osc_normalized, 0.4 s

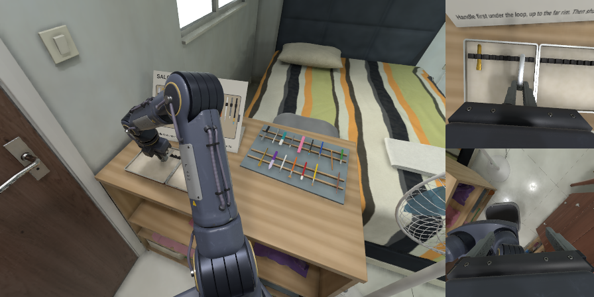R 240 -259 322, 0 0 -100, 0 -100 0, 110. L 3 685 64, 19 18 -97, 69 -72 0, 12. Base. Head 67 44. Camera 2 77 660, 28 66 -70, 92 -39 0

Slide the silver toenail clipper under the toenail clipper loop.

[0.000, 0.000, 0.000, 0.000, 0.000, 0.000, -1.00, -0.458, 0.314, -0.053, -0.009, 0.008, 0.026, 1.00, 0.000, 0.000, 0.000, 0.000, 0.000]
